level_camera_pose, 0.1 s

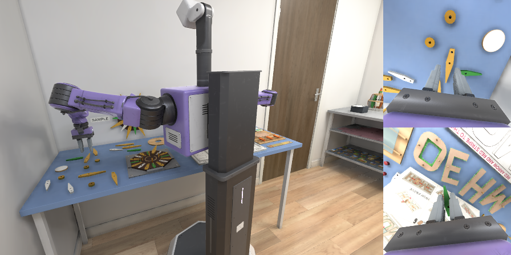R 156 317 1228, 1 100 0, -38 1 -93, 16. L -590 396 921, 1 100 0, -96 1 -29, 33. Base. Camera 455, -1 29 96, 100 2 0
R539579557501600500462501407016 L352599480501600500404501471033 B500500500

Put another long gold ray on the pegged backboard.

R522580550500600499474500403000 L351603480500600500404500470033
